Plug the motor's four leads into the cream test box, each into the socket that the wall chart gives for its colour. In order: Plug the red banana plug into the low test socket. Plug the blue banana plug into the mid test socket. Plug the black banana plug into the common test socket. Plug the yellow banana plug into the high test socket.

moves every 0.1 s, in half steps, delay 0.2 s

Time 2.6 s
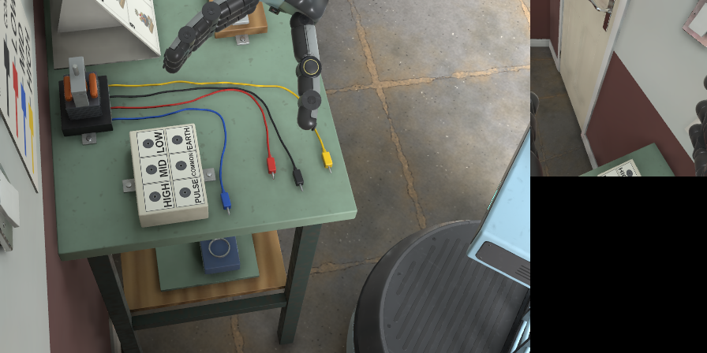C560 R502696396462534414408474530153t500408676i530590678m500590678r470590678e598584428

hold
Ri500503499r500503499
Ri500513494r500513494
Ri500520490r500520490
Ri500528483r500528483
Ri500522485r500522485
Ri500512491r500512491
Ri500506495r500506495
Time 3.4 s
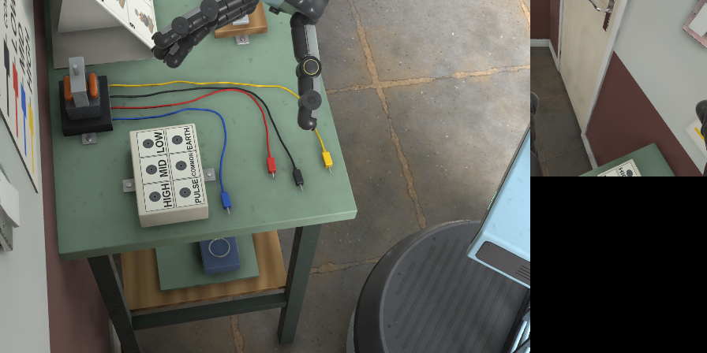C560 R502696396462534414408474530153t500407676i530619662m500590678r470619662e598584428

Ri500503497r500503497
hold
R500504503498502496500t500504500i500502498m500497500r500502498
R502510507497504490500t500507500m500493500
R502518514495508481500t500510500m500490500
R504526518493512469500t500510500m500490500
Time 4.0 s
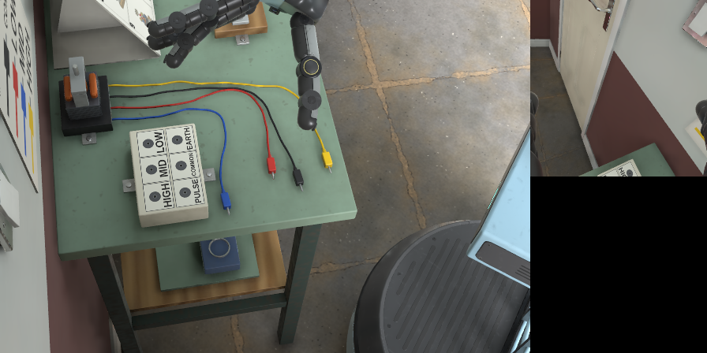C560 R502696396462534414408475531153t500408676i530621660m500589678r470621660e598584428

R504530521490514461500t500510499m500490499
R506532522490516457500t500508499m500490499
R504532524492518455500t500507499m500489499
R504530521492520455500t500506500m500489500
R504528521490520454500t500507500m500489500
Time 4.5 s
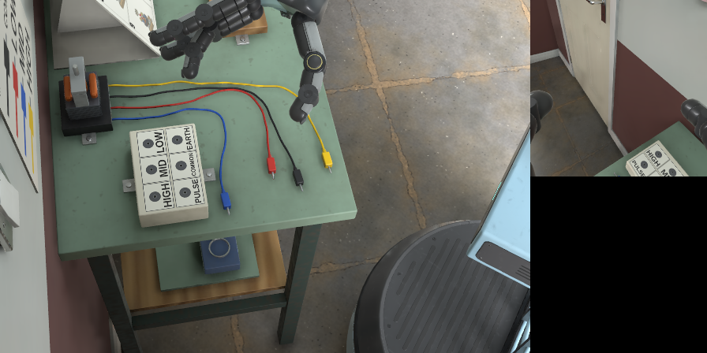C560 R503703402463539416410507542124t500424676i530622660m500571678r470622660e595586431

R504528521491522453500t500508500m500489500
R505528519493522454500t500508500m500489500
R505528516494522455500t500509500m500489500
R504526518494522455500t500509500m500488498
R504526518494524452500t500509500m500488492
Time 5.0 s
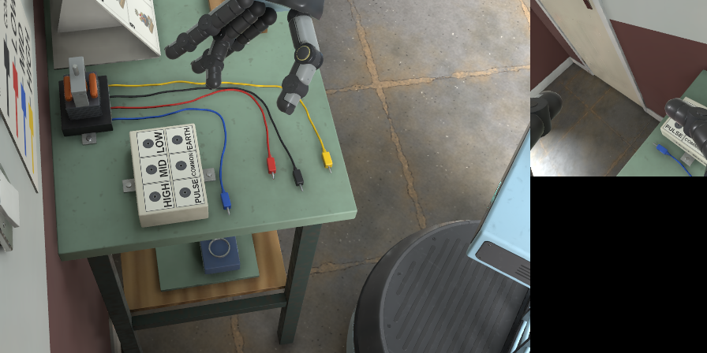C560 R505711407466547419430544556098t500434676i530622660m500555678r470622660e592587431

R506526515496524454500t500509500m500488488
R505526514494526455500t500509500m500490485
R503524515496526456500t500509500m500490490
R503524515496526456500t500510496m500490495
R504524511496526456500t500511490m500490498
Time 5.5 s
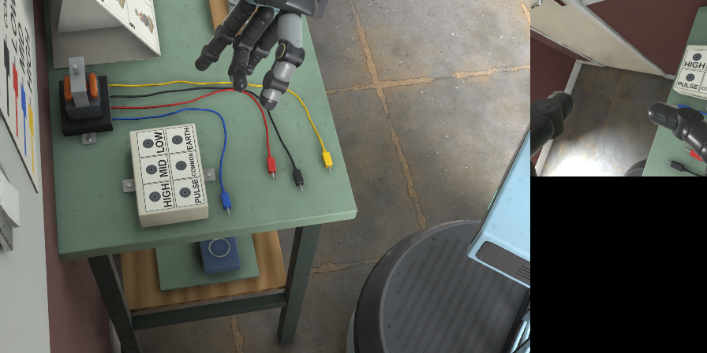C560 R506717410470556423462567563069t500445676i530622660m500537666r470622660e590588431

R504526511497528455500t500511486m500494499
R506526512499528456500t500510485m500494499
R504526511500530457500t500510490m500496500
R504526511499530459500t500508495
R504526511499530459500t500507499
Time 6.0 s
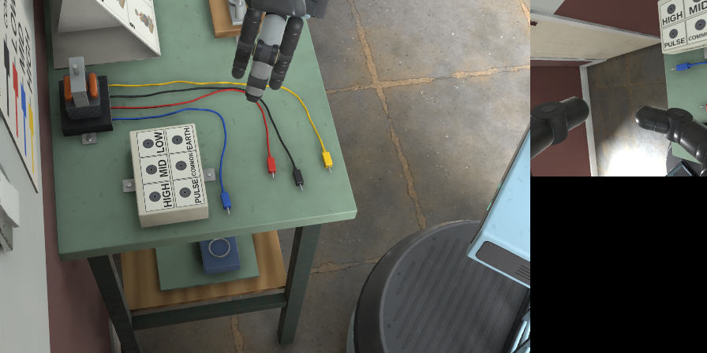C560 R507725414476565428511576565038t500463661i530622660m500524660r470622660e586589429

R504526511500530457500t500506500
R504526508502532458500t500506501
R504528508504532460500t500501500m500499499
R505530506504532460500t500503499i500501499m500493497r500501499
R505530506506532459500t500501500i500503497m500499500r500503497
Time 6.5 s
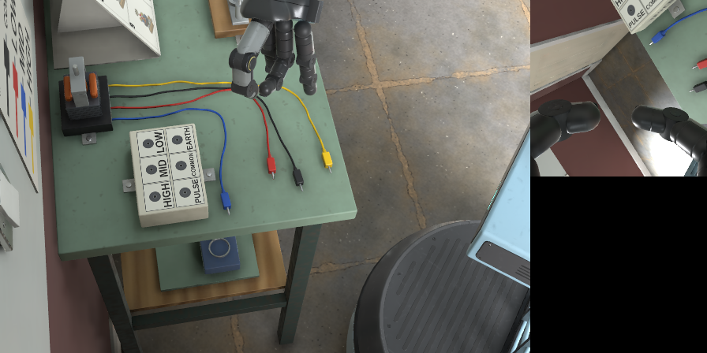C560 R508732417483573434555563555026t500473658i530622659m500522660r470622660e582591426

R505532504506532459500t500501500m500499500
R505532504508534461500t500502501i500505496m500503502r500505496
R505536504507534462500
R504536501508534463500t500502500i500503497m500502501r500503497
R504538501511532463500
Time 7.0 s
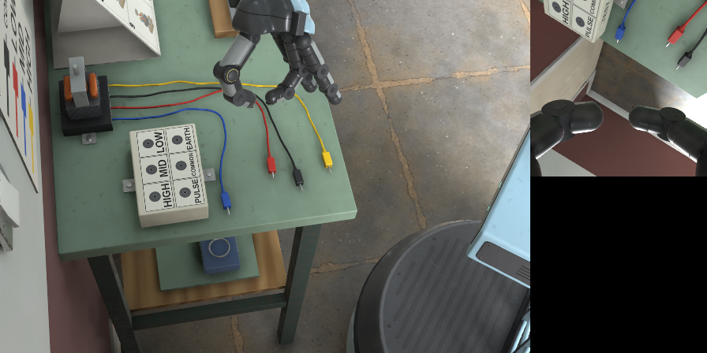C560 R509739418491580441584538539023t500474658i530622659m500520659r470622659e576592423

R504538498511528466500
R505538497512526469500
R504540495512524471500
R504538495511520476500
R505538491510514480500
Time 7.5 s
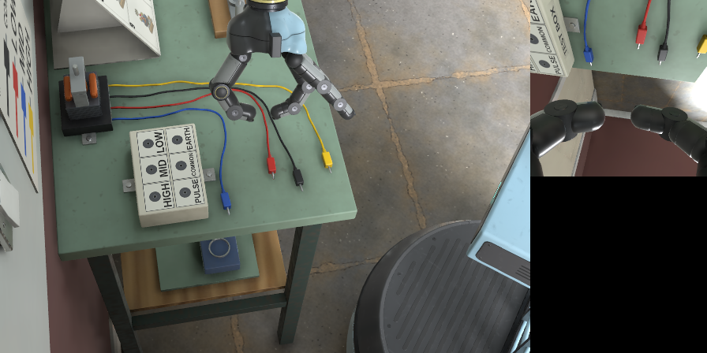C560 R511749418502586449598507516023t500476658i530625657m500521660r470625657e568597418

R505538491508510483500
R503534490504504488500
R502526491503500492500
R502514497
R502506497
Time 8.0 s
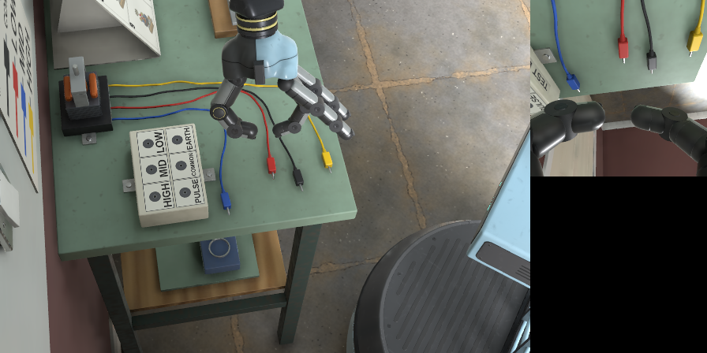C560 R512759416512588455599489504023t500476658i530625657m500521660r470625657e558603413

hold
R500500500
hold
hold
R502504501
R505524504500496500500
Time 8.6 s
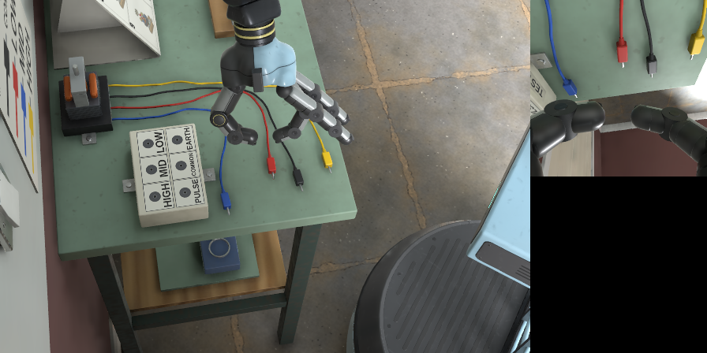C560 R512761416513589455599488504023t500476658i530625657m500521660r470625657e558603412

R509548507499492502500
R513564510499490502500
R514566508499488504500
R512564504499488504500
R511560499500492503500
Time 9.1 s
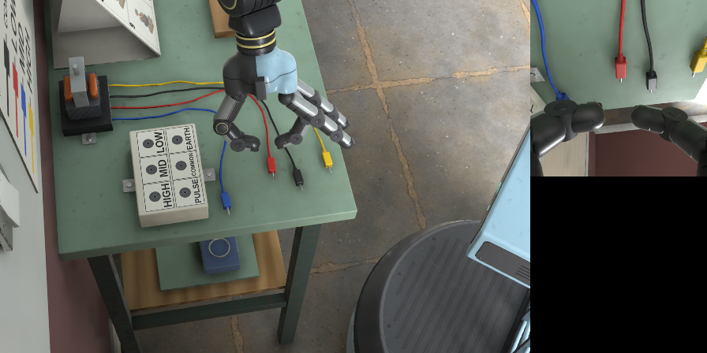C560 R514770418514588456599489510023t500476658i530625657m500521660r470625657e551610417

R508546496502496501500
R505528497
R502512497
hold
R500502500500500500500
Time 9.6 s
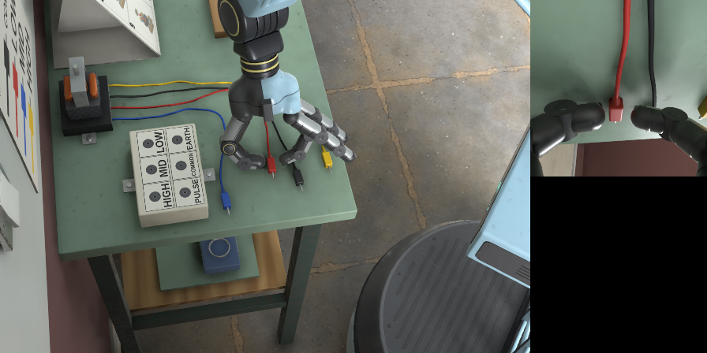C560 R516782417515589456598491515022t500476658i530625657m500521660r470625657e545616419

hold
Rt500500501
Rt500503501m500496500
R502500501t500504501m500495500
Rt500504501m500495500
R502500501t500504501m500495500
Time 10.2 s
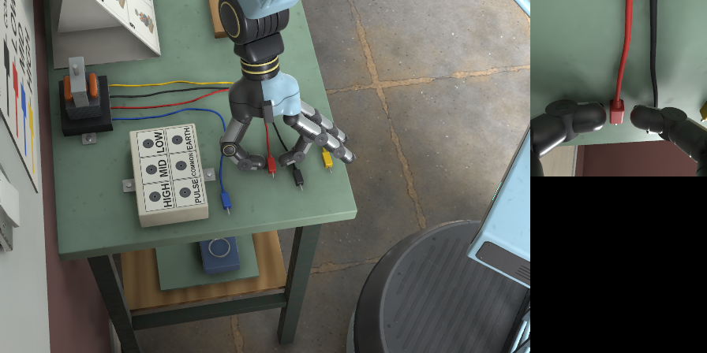C560 R516782417515589456598491515018t500478658i530625657m500519660r470625657e545615419

Rt500503500m500495500
Rt500504500m500495500
Rt500501499i500499501m500496498r500499501
Rt500507495i500494505m500487492r500494505
Rt500512492i500493506m500480486r500493506
Rt500510494i500493506m500483489r500493506
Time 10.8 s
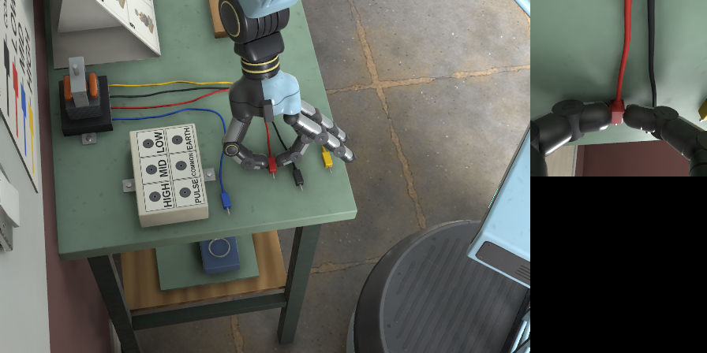C560 R516782417515589456598491515009t500481658i530625657m500514661r470625657e545616419

Rt500506497i500492506m500489494r500492506
R499498502i500492506r500492506
R494486501505496506500t500507496i500492506m500487493r500492506
R490474500512492514500t500509495i500492506m500484491r500492505
R480462500524482524500t500511494i500492505m500482489r500492505
